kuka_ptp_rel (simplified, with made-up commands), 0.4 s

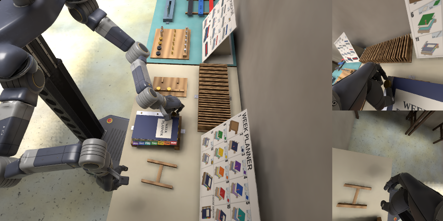R joints 73 74 -80 94 73 -102 128, 444 -365 186, 20 54 -82, -28 -77 -57, 29, tips 14 25 124, 23 68 126, 7 69 125, -10 40 66, -22 39 59. L joints -11 53 -58 61 6 -104 103, 543 -8 88, 1 -1 -100, -65 -76 0, 13, tips 17 -27 106, 17 -66 108, 7 -43 74, -10 -41 66, -21 -39 59. Torso joints 629. Base. Camera 694 -528 956, -19 52 -84, 96 28 -5

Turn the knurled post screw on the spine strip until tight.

R: PTP_REL {A1 0.00, A2 0.02, A3 0.02, A4 0.21, A5 0.02, A6 -0.08, A7 0.19}
R: GRIP(28.7)
L: PTP_REL {A1 -8.04, A2 4.49, A3 7.62, A4 -14.24, A5 1.17, A6 -5.06, A7 14.10}
L: GRIP(0.0)
L: SET_thumb({thumb_x 0.4, thumb_y -5.3, thumb_z -2.8})
L: SET_index({index_x 1.2, index_y 7.1, index_z -3.7})
L: SET_middle({middle_x 0.0, middle_y 0.0, middle_z -2.1})
L: SET_ring({ring_x 0.0, ring_y 0.0, ring_z -2.1})
L: SET_little({little_x -0.2, little_y 0.0, little_z -2.0})
